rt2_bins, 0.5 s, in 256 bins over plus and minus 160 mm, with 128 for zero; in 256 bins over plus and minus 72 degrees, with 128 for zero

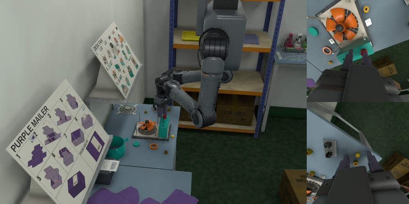R 285 -296 29, 0 0 -100, -70 -71 0, 54. L 287 -33 120, 0 0 -100, -58 -82 0, 30. Base. Camera 101 1527 1134, 13 -85 -51, -99 -15 0

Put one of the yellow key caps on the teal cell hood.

0 128 128 128 128 128 128 108 91 144 122 123 112 154 172 128 128 128
